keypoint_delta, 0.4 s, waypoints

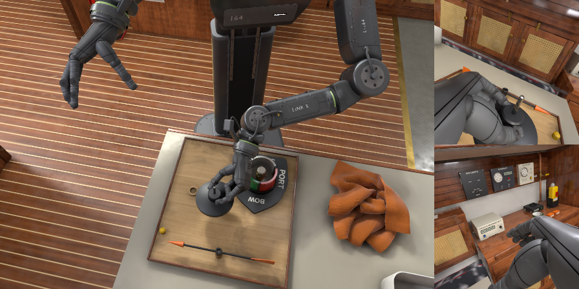R -196 430 375, 30 63 -71, -89 -10 -45, 81, tips 13 -10 103, 18 89 104, 3 90 105, -11 90 102, -24 88 86. L -11 742 327, -77 51 -39, -45 0 89, 16, tips 12 -19 104, 13 -58 105, 5 -38 53, -8 -34 48, -18 -34 43. Base. Camera 842, -1 85 53, 100 1 0

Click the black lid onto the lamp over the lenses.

R500500500500500500499500500 L587466555507501489493501516t501485496i502516495m500500500r500500500l500499500 B500500500
